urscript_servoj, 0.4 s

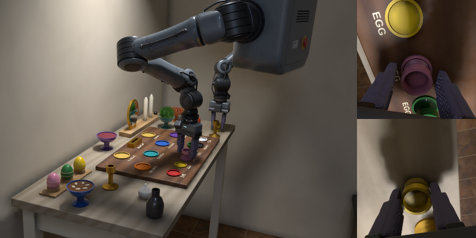R joints 76 62 -122 104 -47 -16 23, 353 -369 30, 0 0 -100, -97 -26 0, 39. L joints 70 18 -117 113 -66 -30 86, 261 69 48, 0 0 -100, 99 -13 0, 56. Torso joints 664. Base. Camera -478 1341 634, 50 -81 -30, -84 -54 7
servoj([1.3284, 1.0762, -2.1333, 1.8103, -0.8281, -0.2800, 0.4006]) # right
rq_move(148) # right
servoj([1.2153, 0.3113, -2.0370, 1.9700, -1.1570, -0.5317, 1.4923]) # left
rq_move(103) # left
set_torso([0.664])
set_base([0.000, 0.000, 0.0000])

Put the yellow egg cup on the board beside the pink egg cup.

servoj([1.4056, 1.1274, -2.0912, 1.9319, -0.9530, -0.2889, 0.4723]) # right
rq_move(162) # right
servoj([1.2810, 0.3506, -1.9917, 2.0687, -1.2325, -0.4854, 1.5585]) # left
set_base([0.000, 0.000, 0.0001])
